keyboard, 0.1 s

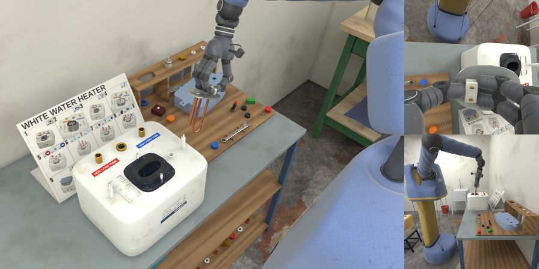R 78 761 974, -15 87 -47, -71 -43 -56, 12, tips 0 -19 158, 15 16 160, -15 16 159. Base. Camera 1113, 5 70 71, 100 -7 0

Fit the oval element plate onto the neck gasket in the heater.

> a3 r12 s6 i4 q5 x12
